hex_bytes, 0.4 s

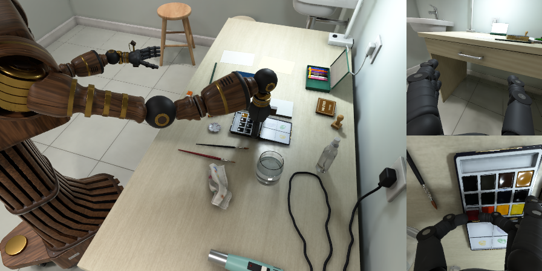R 191 754 701, 0 100 0, 29 0 96, 17, tips 0 -20 129, 23 94 136, 0 14 131, -23 92 138. L -258 809 1288, 100 8 4, 4 1 -100, 126, tips 0 76 145, 23 -74 147, 0 -74 147, -23 -74 147. Camera 1599, -1 74 67, 100 1 0

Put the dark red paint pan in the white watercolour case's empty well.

8048238008008007FADB18007D080B80080080080084280C8007D98337FF7ED7F4806800800000800800800800800800800800800800800800
